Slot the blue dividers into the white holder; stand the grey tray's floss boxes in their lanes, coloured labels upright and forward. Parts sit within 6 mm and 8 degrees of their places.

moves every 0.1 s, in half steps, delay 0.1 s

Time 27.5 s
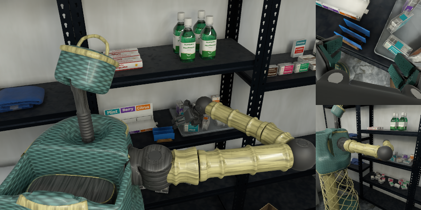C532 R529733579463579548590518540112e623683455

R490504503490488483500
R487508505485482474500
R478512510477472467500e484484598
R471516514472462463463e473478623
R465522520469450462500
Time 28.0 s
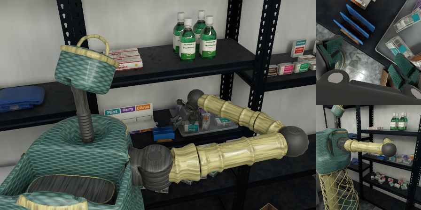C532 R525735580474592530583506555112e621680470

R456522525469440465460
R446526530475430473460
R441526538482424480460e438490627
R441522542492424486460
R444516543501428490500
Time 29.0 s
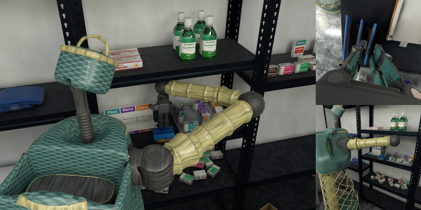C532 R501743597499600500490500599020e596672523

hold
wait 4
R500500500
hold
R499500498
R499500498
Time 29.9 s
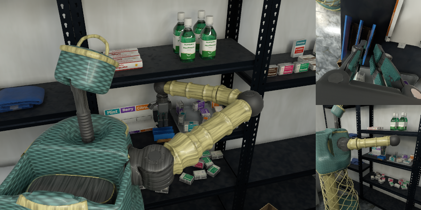C532 R501743598500600500488500599020e595671525

hold
R500502500
R497508499
R495518498501498502500
R495530498
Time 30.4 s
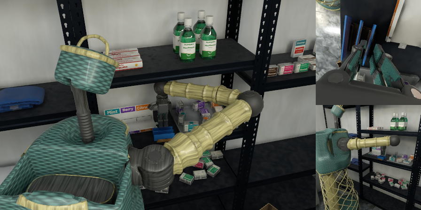C532 R501744598500600500488500599020e595671525

R496538497
R496532497e497520506
R497522499
R500512500
hold
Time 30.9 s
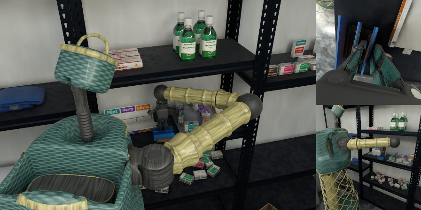C532 R500752597499600500487500599020e595675526

hold
R497498499500500500480
hold
hold
hold
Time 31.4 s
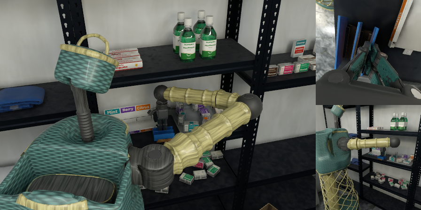C532 R500752597499600500487499599003e595675526

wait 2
R500490500
R498478501
R494466501506502499500
R485462502512506498500
R464470506526518497500e494488506
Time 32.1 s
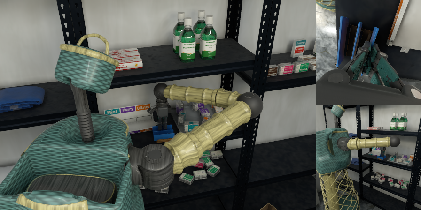C532 R500748598499600502488498599003e595673525

R445482513538530499500e489496513
R429492517544542505500e475498528
R417498519544550509500e461502545
R405502519537560516500e444514564
R397502521524568526500e429526574
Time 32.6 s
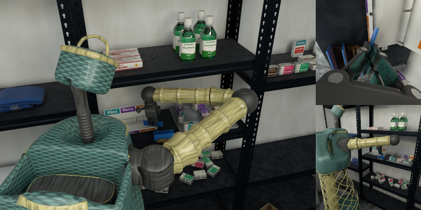C532 R484744601504594535520465592003e589671532

R394502520506572531500e420532577
R398502518490572535500e422534569
R402502518476572534500e419530564
R408504520464568530500e416532559
R420502517461556520500e421526551
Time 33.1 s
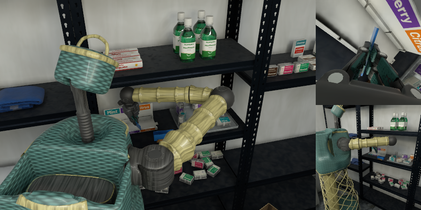C532 R456744607503595531581479555003e568679551

R438500512465544511500e430518542
R457496508475530505500e449508528
R474502503482516501500e465512520
R489498504491508500500
hold
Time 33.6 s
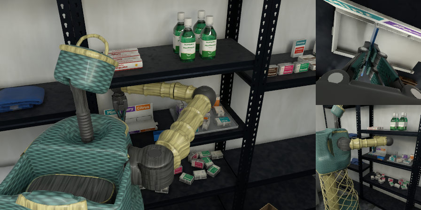C532 R441744610500600501597499525003e551684562

hold
hold
R500500504e498510501
R500504509
R500508509
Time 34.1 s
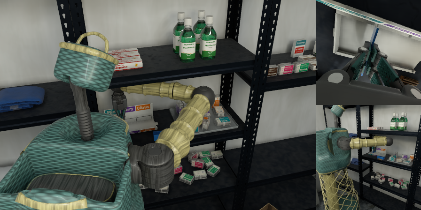C532 R440745611500600501597500523003e550685562

R500510509
R500518504
R498522501
R500526500
R500530500e500518500
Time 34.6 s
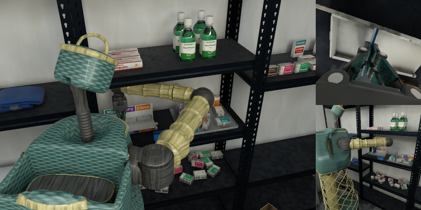C532 R440748612500600501597500523003e550686562

R500530500e497522499
R500524500
R500514500
hold
R500514500
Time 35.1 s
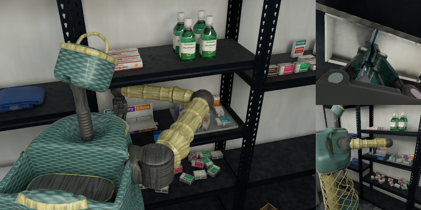C532 R440753612500600501597500523003e549689562

hold
R500514500500500500510
hold
hold
hold
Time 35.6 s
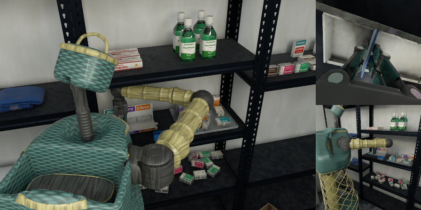C532 R440755612500600500597500523016e549690562

R499494498
R499488498
R500480500
R500468500
R504458495498496501500e506482499
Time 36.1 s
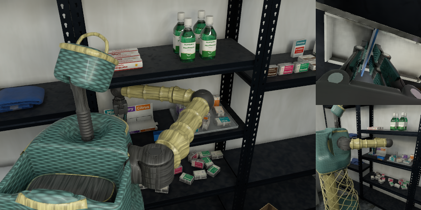C532 R440753612500600501597500523016e550688562

R523454487497480502500e525484488
R547456478497462502500e548486475
R572468469496446505500e572492462
R591486462496436505503e588502448
R603494463497430504500e590502440
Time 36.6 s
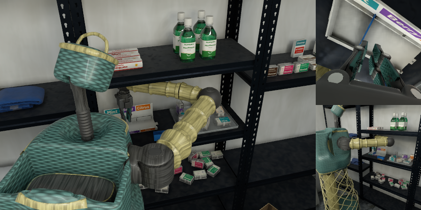C532 R450742608498600498587503548016e560684557

R605498462499428503500e589502434
R603502463501430502500e585502431
R603506463502430499500e580500430
R601506464503432498500e574500428
R598506466503434498500e569502427
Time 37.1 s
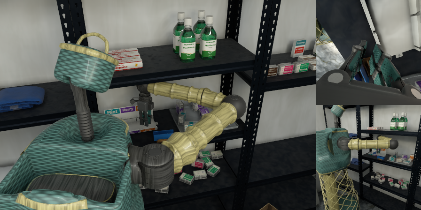C532 R479741597497600498538503592019e584685538

R583506472503444496500e556502436
R565504477501456497500e541502447
R542502485501468497500
R525502491501480497500
hold
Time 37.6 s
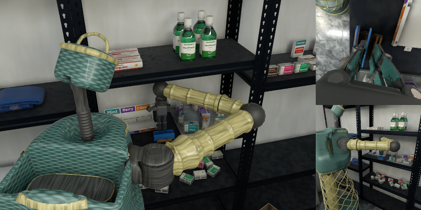C532 R500743590499600500491500600019e599685521

R502500499
R500500500500500500500
hold
hold
R497508499e499512503
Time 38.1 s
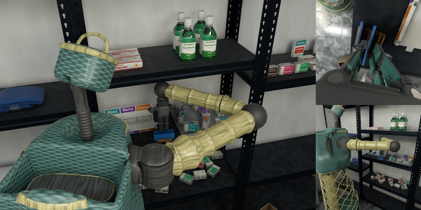C532 R501743589500600500487500599019e600685520

R497518499e498518501
R497530499
R498536501
R497534499
R497522499
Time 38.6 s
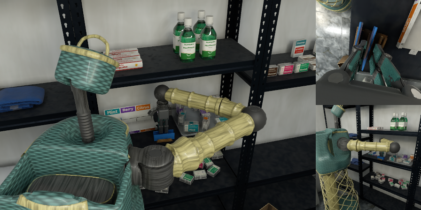C532 R501749589500600500487500599019e599688520

hold
R500502500
R500500500500500500481
hold
hold
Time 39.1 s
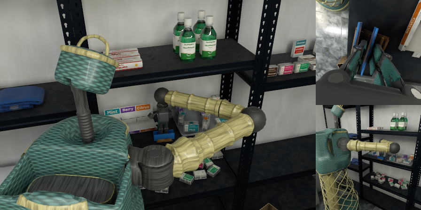C532 R501752589500600500487500599019e599689520

hold
hold
hold
R500488500
R498478501e502494499
R495466503500504500500e497494504
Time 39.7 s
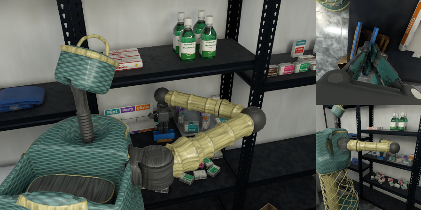C532 R501751589500600500487500599003e599689520

R488460507500512500500
R469462522502532499500
R451474535503554498500e462490551
R433488544503570498500e447500564
R427498550503578501500e442500567
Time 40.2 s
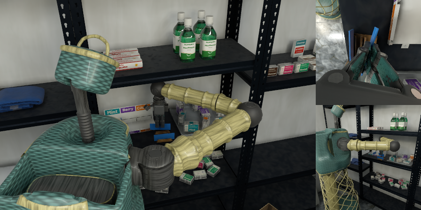C532 R495742594500600501511499599003e594686527

R426502553503580501500e438498565
R427506550503582501500e437504563
R427508550501580502500e437508559
R431506548502576503500e437504551
R440506541501566502500e447502544
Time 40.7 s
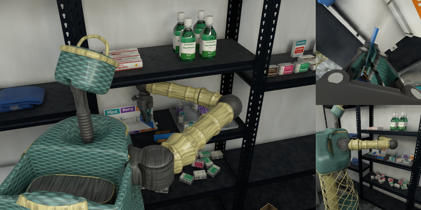C532 R475743608501600501577498564003e577686545

R453506531501554502500e458508531
R469504522501536502500
R480502514499520503500
R491498505501510502500
hold
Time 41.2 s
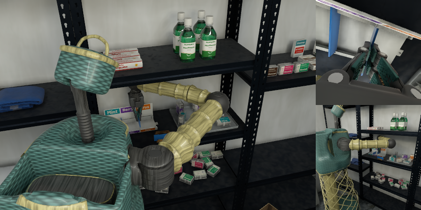C532 R464745617500600500597500524003e566687553

R500498500500500500500
hold
hold
R499502503
R499506507
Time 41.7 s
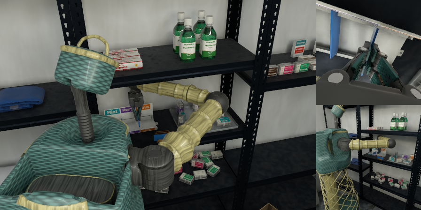C532 R463745617500600500597500523003e566687553

R499510507497500499500
R497516504
R498520501
R500522500
R500526500e498518501
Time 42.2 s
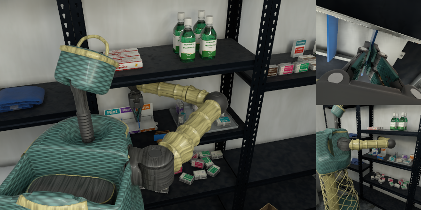C532 R463748618500600500597500523003e564688554

R500528500e499522498
R500526500e500518500
R498522501
R498518501
R498516501500500500500
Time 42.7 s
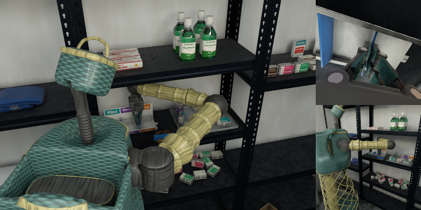C532 R463753618500600500597500523003e564691554

hold
hold
R500516500500500500510
hold
hold
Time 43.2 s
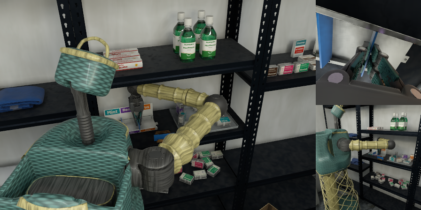C532 R463755618500600500597500523015e564691554

hold
R499490498
R497482499
R500470500500498500500
R503460496500496500500e503482498
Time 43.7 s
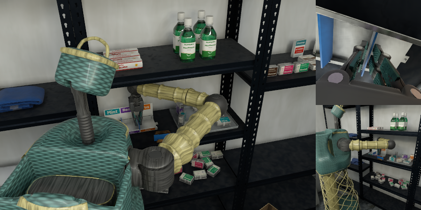C532 R463752618500600500597500523016e564691554

R514454483498484501500e519484489
R533458465498462501500e536486475
R554468449498440501500
R569484436498426501500e573492443
R575494430498420501503e578506435
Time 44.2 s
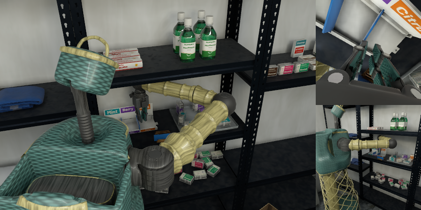C532 R472742609500600499583501555016e573686548

R577500429498416501500e577508429
R577502429498416501500e573504427
R577508429500418500500e569506422
R570506437500426500500e562504426
R559504446499438498500e549500436
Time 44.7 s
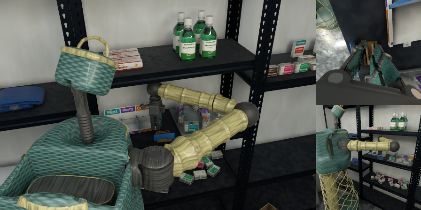C532 R494743590499600500519500598019e594687528

R542504460499454498500e535502453
R526502476499470498500
R514502488499484498500
R504500495
R499500498
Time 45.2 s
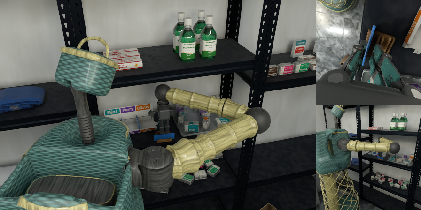C532 R502743582500600500487500599019e602687516

R497500499500500500500
hold
R499504498
R497512499
R497522499498498501500
R498534501
